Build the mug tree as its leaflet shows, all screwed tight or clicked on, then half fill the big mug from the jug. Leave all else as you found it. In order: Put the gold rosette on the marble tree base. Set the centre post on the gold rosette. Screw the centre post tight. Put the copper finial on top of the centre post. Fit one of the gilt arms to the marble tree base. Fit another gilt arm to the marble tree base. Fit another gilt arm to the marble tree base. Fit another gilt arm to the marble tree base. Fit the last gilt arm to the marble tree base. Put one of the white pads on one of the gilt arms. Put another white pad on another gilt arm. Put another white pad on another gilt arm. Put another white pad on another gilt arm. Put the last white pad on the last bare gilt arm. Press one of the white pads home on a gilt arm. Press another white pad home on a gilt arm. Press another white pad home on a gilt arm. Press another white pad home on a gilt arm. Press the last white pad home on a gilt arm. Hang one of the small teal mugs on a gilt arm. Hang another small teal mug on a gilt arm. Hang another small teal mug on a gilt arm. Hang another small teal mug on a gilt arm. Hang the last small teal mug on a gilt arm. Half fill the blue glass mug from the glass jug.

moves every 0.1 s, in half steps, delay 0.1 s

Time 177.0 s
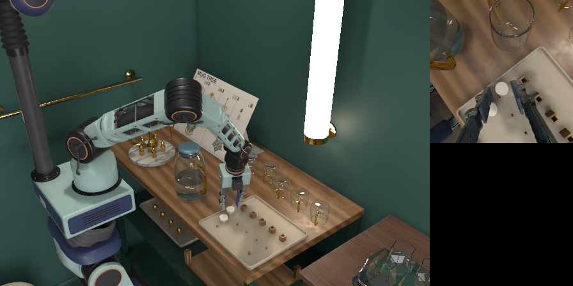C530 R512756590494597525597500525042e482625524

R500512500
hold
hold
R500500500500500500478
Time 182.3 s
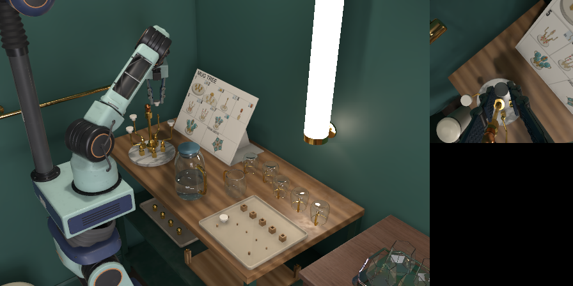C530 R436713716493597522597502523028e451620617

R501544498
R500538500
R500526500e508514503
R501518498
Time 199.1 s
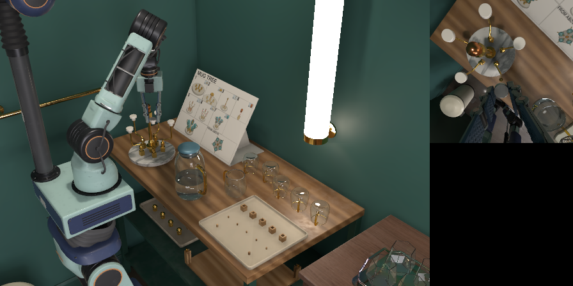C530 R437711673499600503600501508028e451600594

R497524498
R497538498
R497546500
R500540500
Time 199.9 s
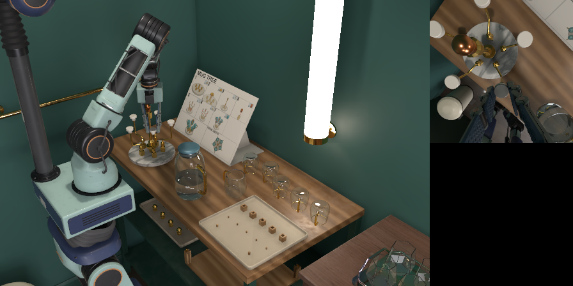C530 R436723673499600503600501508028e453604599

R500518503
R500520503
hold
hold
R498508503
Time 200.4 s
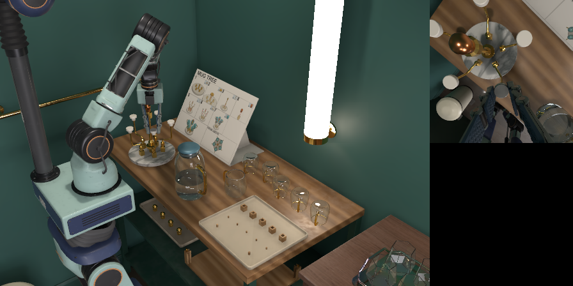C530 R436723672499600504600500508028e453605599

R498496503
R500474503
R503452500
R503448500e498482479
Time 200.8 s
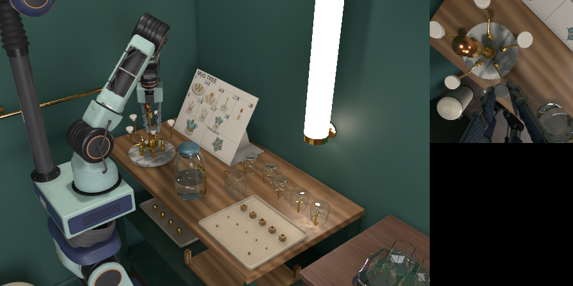C530 R436719673499600503600501508028e452602597

R503460500e499488484
R502476501e499494492
R499486502
R500492500
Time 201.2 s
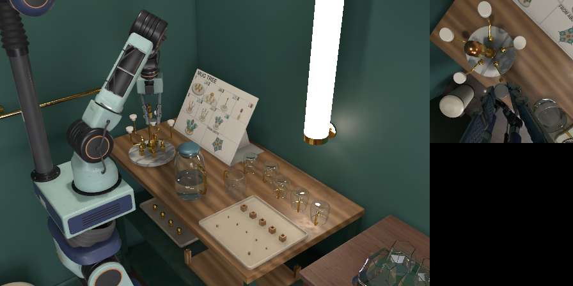C530 R436712673499600503600501508028e451600594

hold
hold
hold
R499512502
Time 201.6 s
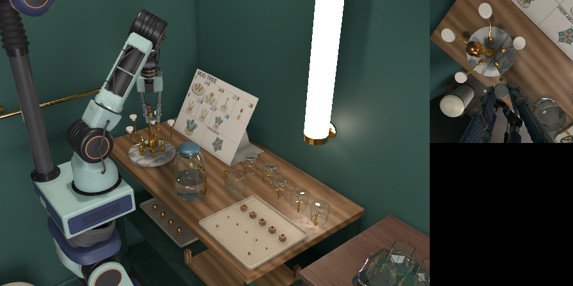C530 R437711673499600503600501508028e451600594

R499524502
R499538502
R499544502
R499540502
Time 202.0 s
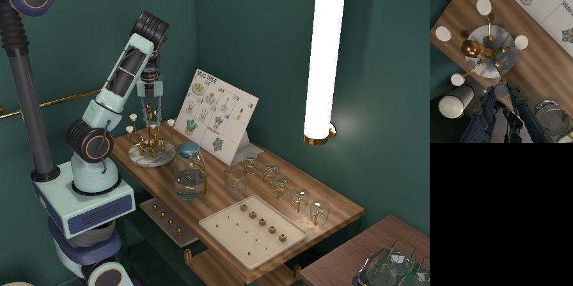C530 R436717673499600503600501508028e452602596

R499528502500500500500
R500520500
R500516500
R500514500
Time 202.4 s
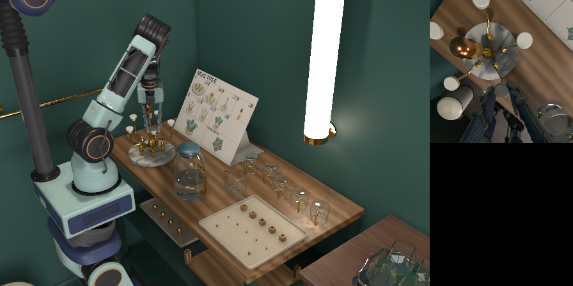C530 R436723673499600503600501508028e453605600

R500512500
R500508500
hold
hold
R499510502
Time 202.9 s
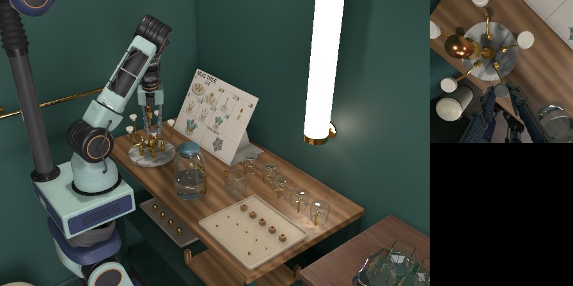C530 R436725673499600503600501508028e453606600

R499520502
R499526502
R500530503
hold
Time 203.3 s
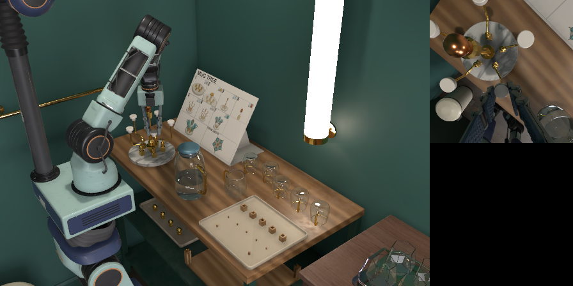C530 R436725673499600503600500508028e453606601

R499530504
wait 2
R498520503
R498512503
R498506503
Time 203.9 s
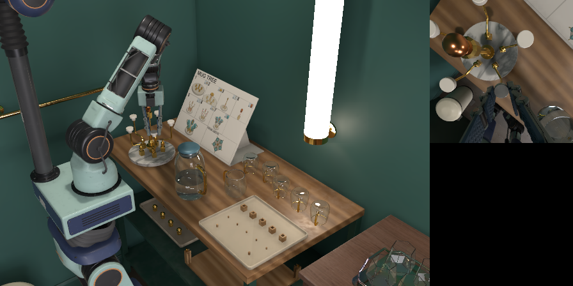C530 R436725673499600503600501508028e453606601

R498500503500500500514
R499500502
hold
hold
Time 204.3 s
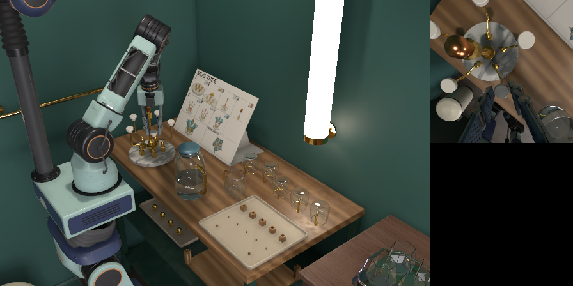C530 R436725674499600503600501508039e453606601

hold
hold
R500490500
R502478501
R505470506e503496492
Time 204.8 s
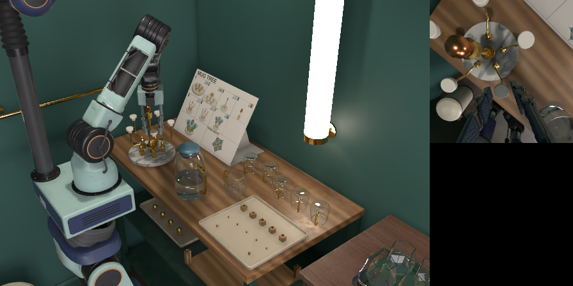C530 R436724674499600503600501508042e453605600

R509470514497500500460
R524480535497500500460
R538492556498500499460
R550502570498500499500
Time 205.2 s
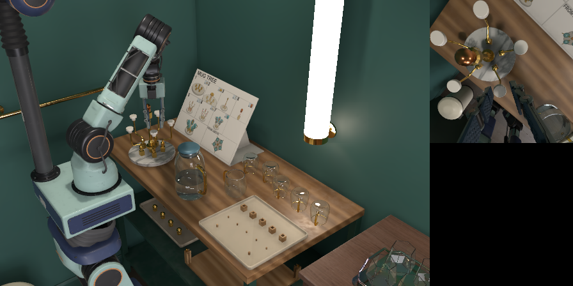C530 R440718679499600502600501508027e454608602

R553504577498500499500
R545510563498500499500
R532514544498500499500
R518526523
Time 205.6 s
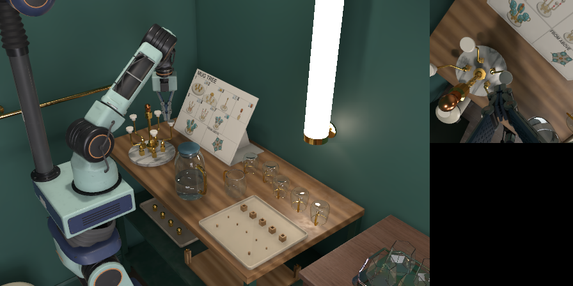C530 R450720693499600500600501508000e456619612

R506536509
R500536503e508516506
R497534498e509516504
R497536498
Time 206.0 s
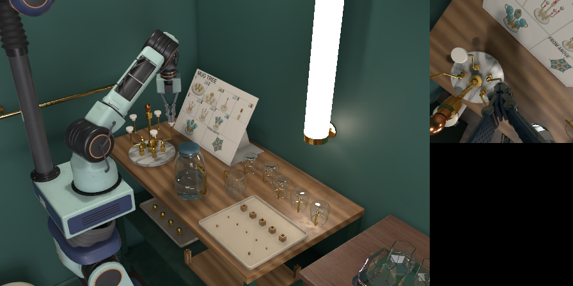C530 R452723696500600501600500508000e457622614

hold
hold
R494524498
R496510499
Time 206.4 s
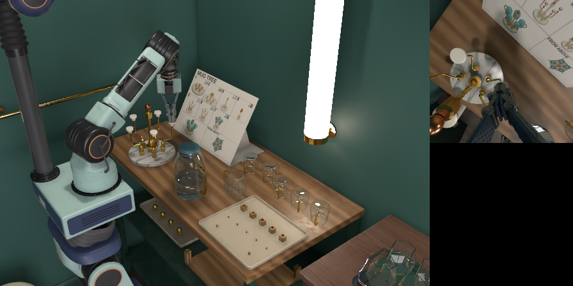C530 R452723696500600501600500508000e457622614

R496492502
R494476508
R482472527
R464484545
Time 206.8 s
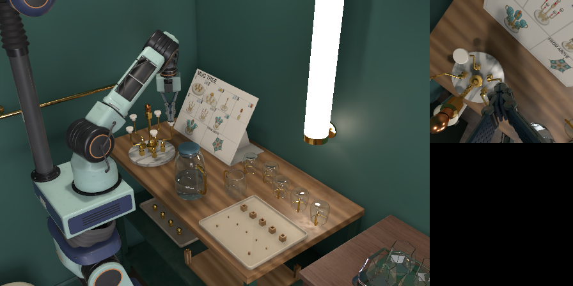C530 R451720697500600500600500508000e455622615

R445498567
R438500576
R444504568
R457512551
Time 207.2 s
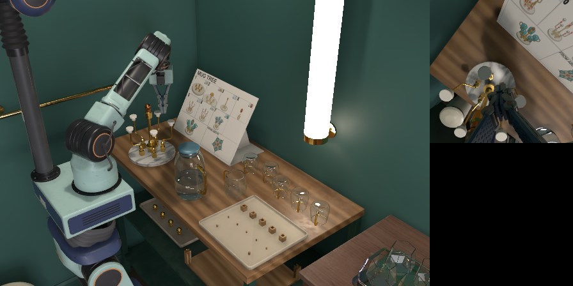C530 R439719711499600499600501508000e445631627

R477526528
R493536510
R500536503
R501536498e510516503
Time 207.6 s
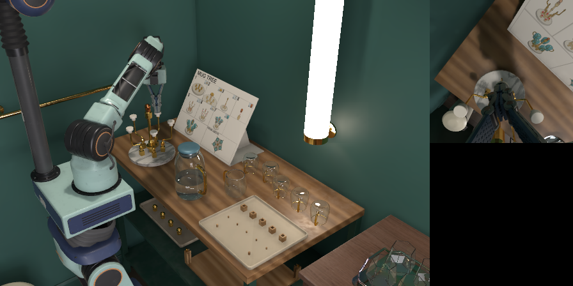C530 R435723717500600500600500508000e441636631

R500538497
hold
hold
R501524496
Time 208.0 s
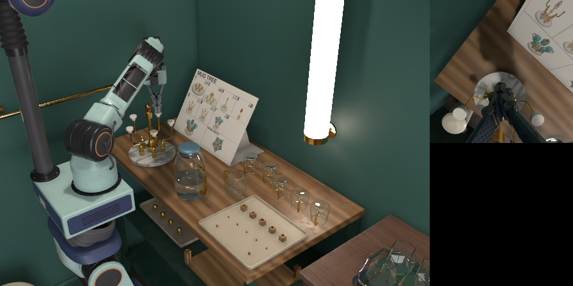C530 R435723717500600501600500507000e442636631

R498512496
R497492498
R490476497
R468472489
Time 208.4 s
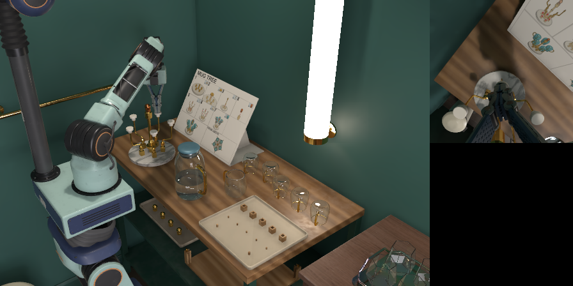C530 R435722717500600500600500508000e442635630

R444484478
R422496471
R411500466
R420504470e483476492
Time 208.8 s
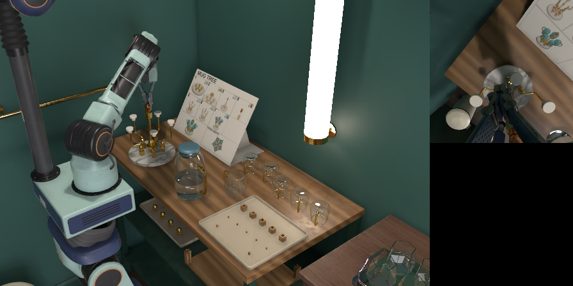C530 R424719713500600500600500508000e439629628

R440510477e487488498
R467524488e493502502
R488534496e500512507
R498538499e503518510
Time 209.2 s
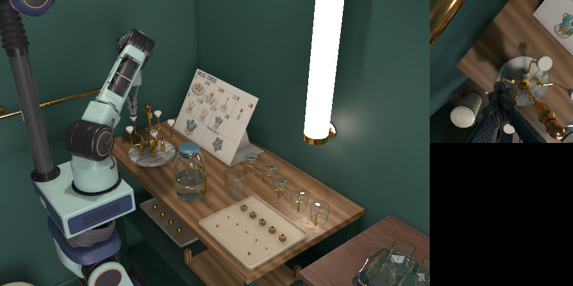C530 R410721708500600500600500508000e436625628

R501538498e504516508
R504538498
hold
hold
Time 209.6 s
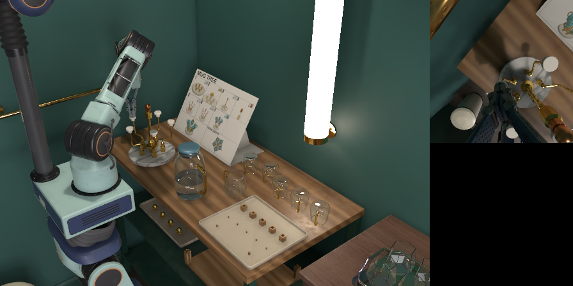C530 R409723708500600502600500508000e436626628

R505524496
R504510495
R501492496
R500476490
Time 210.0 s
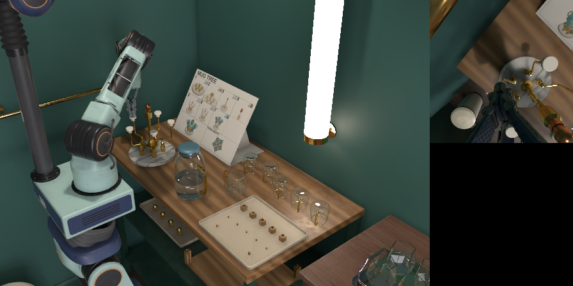C530 R410723708500600501600500508000e436626628

R499472467
R503484440
R506494415
R504500404e525442439
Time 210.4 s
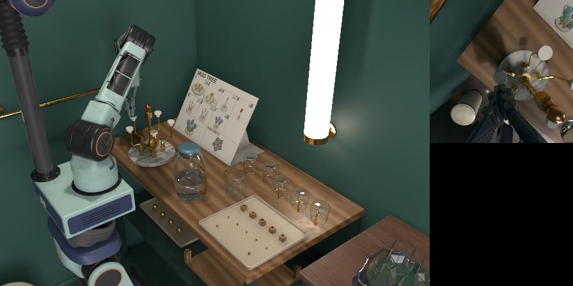C530 R410719701500600500600500508000e438619623

R506504412e519454447
R505510434e512470464
R502524464e506492489
R500536487e503510510
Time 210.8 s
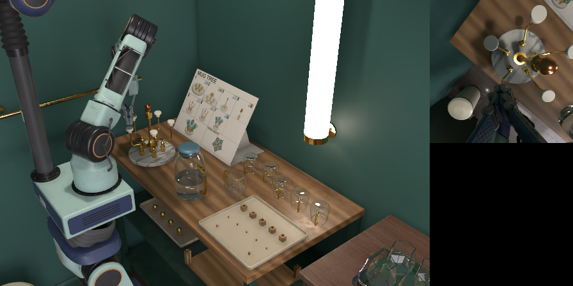C530 R411720682500600501600500508000e442608611

R500538497e502516517
R501536498e504516515
R506538499e505518514
R507536500e504518511
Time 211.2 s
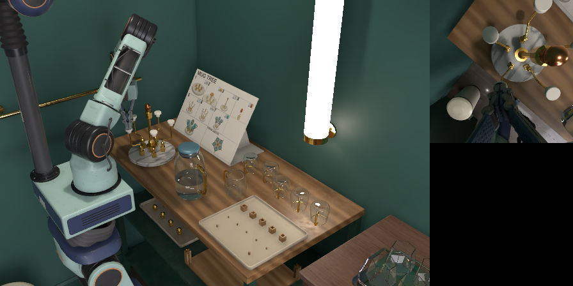C530 R410723681500600502600500508000e442608612

Re506518512
hold
R507534500
R507524500
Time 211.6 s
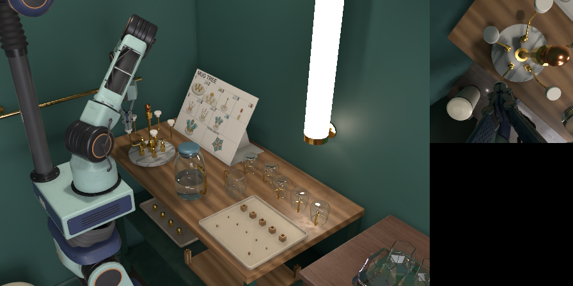C530 R410723681500600502600500508000e442609612

R507510500
R506492499
R508476496
R527474490
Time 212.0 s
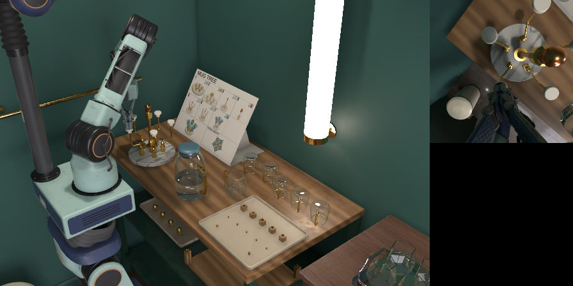C530 R411723681500600500600500508000e442608611

R555484483
R581494478
R595500473
R584504475
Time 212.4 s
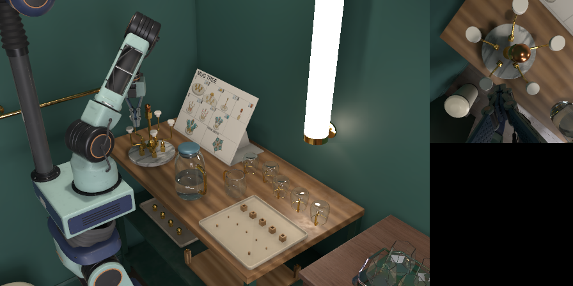C530 R422719677500600500600500508000e446605605

R564510481e531504478
R534524491
R514538498
R503538500
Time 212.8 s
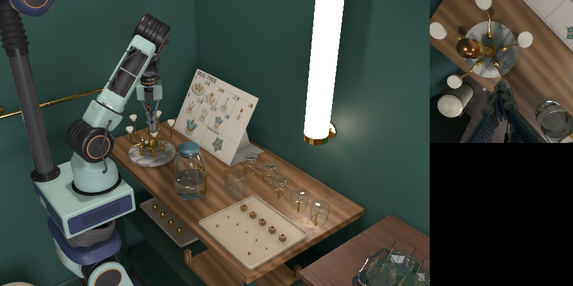C530 R436721673499600500600501508000e453605600

R498536499
R497538500
hold
hold
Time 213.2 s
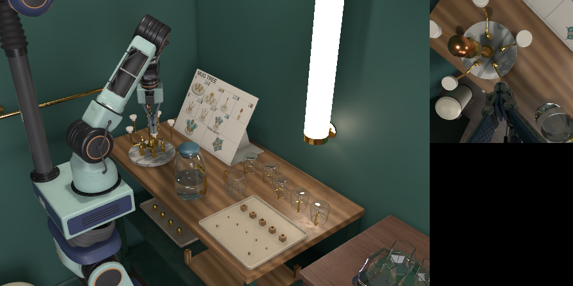C530 R436723673500600502600500508000e453606601

R499524502
R499508502494500501540
R502484501497502500540
R508460496498502499540
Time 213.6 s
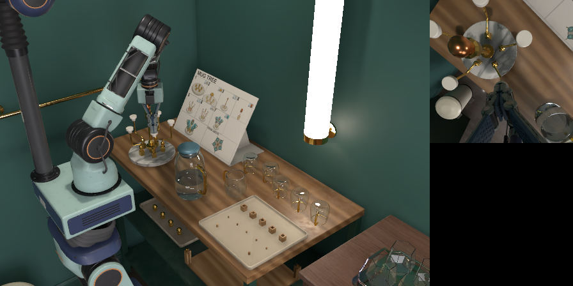C530 R436723673500600500600500508008e453605600

R533448480501504498540
R560452463504508498540
R588466449504510498540e514468428
R601476438505512496526e516474425
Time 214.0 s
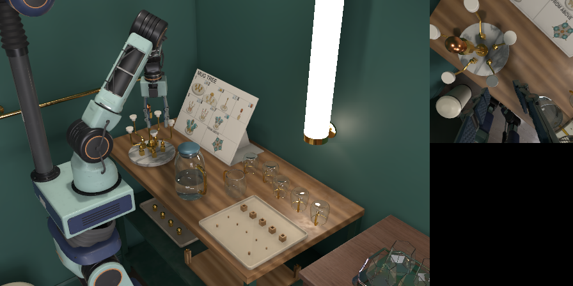C530 R446713668501600503600498503067e453598588

R608486436505514496500
R609490434507514498500
R613496432508514496500
R614500430506514495500
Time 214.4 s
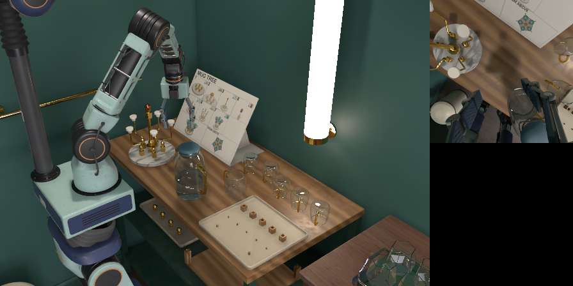C530 R470710653504600508600497493086e455594572

R612502434505512496500
R615504433507514498500e522506447
R614508430508514496500e527510448
R613510432508514496500e527514450
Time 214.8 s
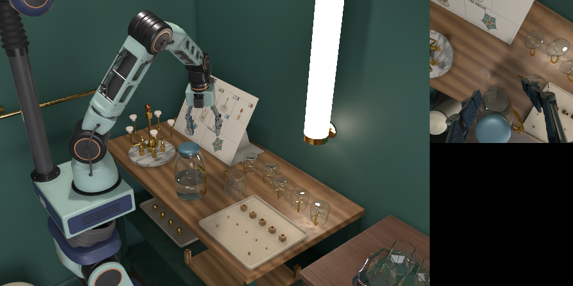C530 R492710640507599512599495484086e458594564

R612514434508514496500e532520454
R613518435508514496500
R612520434508514496500
R613522432508514496500
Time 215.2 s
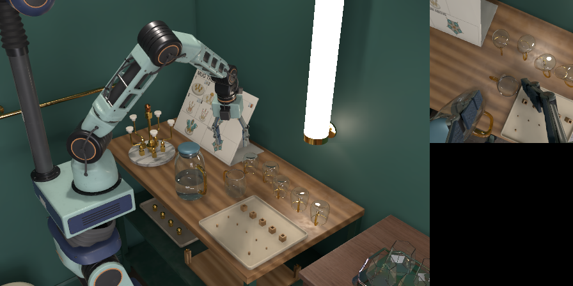C530 R519713624511598518596495472086e468600551

R612524434510514497500
R611528435510512497500
R611532435508512496500e547560457
R611534435507514498500
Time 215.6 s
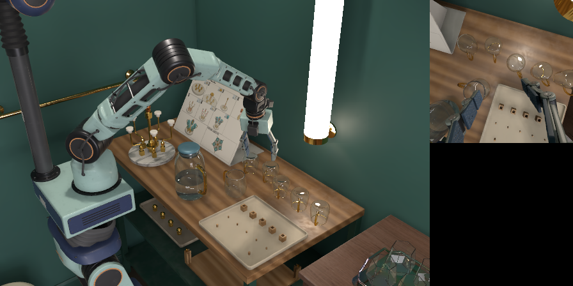C530 R541718611513597523593496464086e475608544

R609536434508514499500
R608538436510512497500
R608542436510512497500
R604546440508512496500
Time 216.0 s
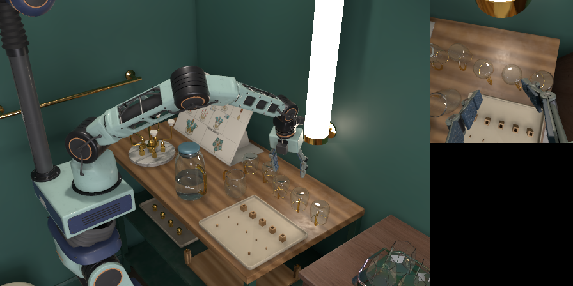C530 R568727595516595528589498454086e487629535

R590548450507512498500
R571546461507510498500
R549544474
R531538485502504497500
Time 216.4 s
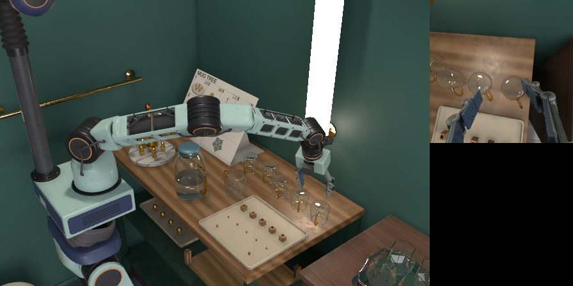C530 R586737584519593532585501448086e494646535

R515526494
R506516499
R502508501
hold
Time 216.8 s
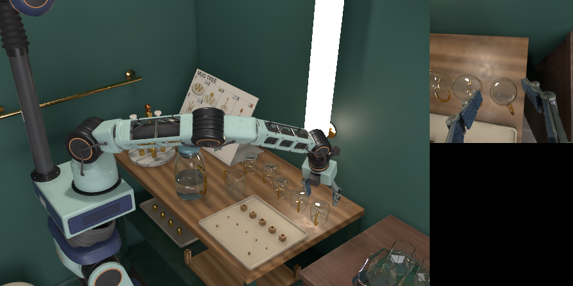C530 R588743583520593532585500447086e495650536

hold
hold
R500508500
R500520500
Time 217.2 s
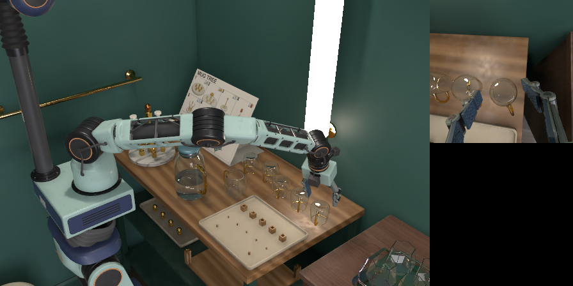C530 R588743583520593532585500447086e495650536

R500536500
R500546500
R500544500
R500536500
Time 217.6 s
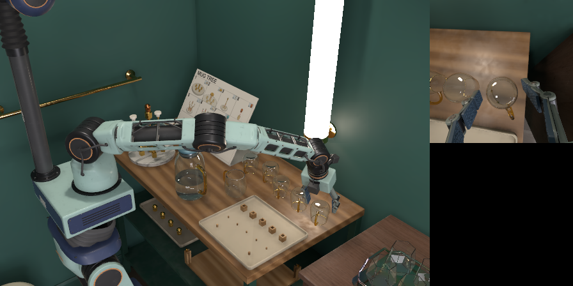C530 R589751583520593532585500447086e496654536

R500524500
R500514500
R500506500
hold
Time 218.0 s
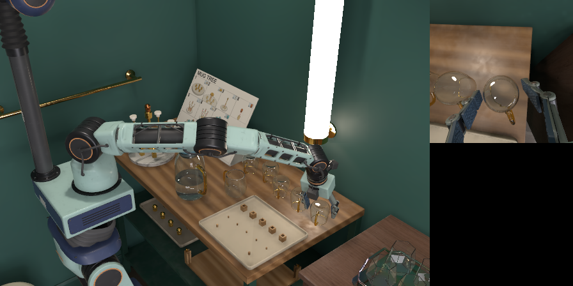C530 R588756583520593532585500447086e497657537

hold
R498500499500500500475
Re499502494
hold
hold
